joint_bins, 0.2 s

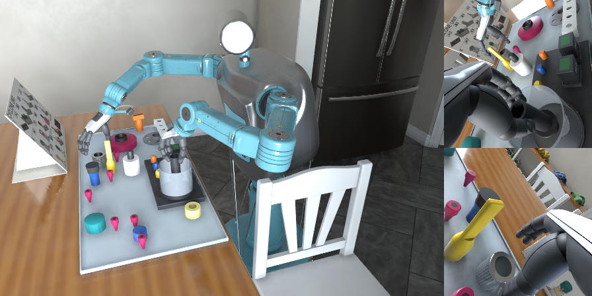R joints 106 37 -98 88 67 -44 36, 676 -138 86, 10 5 -99, 89 43 12, 89, tips 15 -5 124, 22 98 125, 4 99 125. L joints 111 62 -88 131 88 -58 17, 451 151 150, -2 -1 -100, -58 81 1, 26, tips 15 -25 124, 21 -66 126, 4 -66 126. Torso joints 168. Base. Camera 728 1234 804, -33 -81 -49, -92 38 0

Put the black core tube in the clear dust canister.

128 128 128 128 128 128 128 236 128 128 128 128 128 128 128 128 128 124 129 126 129 123 131 128 27 128 126 128 128 129 128 128 129 128 128 128 128 128
